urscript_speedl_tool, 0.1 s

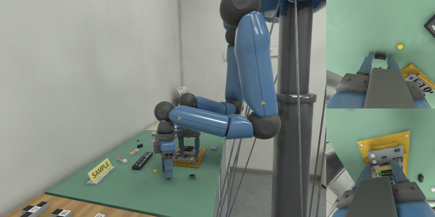R 100 321 833, 0 100 0, -94 0 33, 59. L -1 337 687, 0 100 0, -16 0 99, 45. Base. Camera 1161, -1 15 99, 100 5 0

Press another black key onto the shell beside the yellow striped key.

speedl(in_tool([0.001, 0.000, 0.024, 0.00, 0.00, 0.00]), a=5) # right
rq_move(120) # right
speedl(in_tool([0.000, 0.000, 0.000, 0.01, -0.03, 0.00]), a=5) # left
rq_move(196) # left
set_base([0.000, 0.000, 0.00])
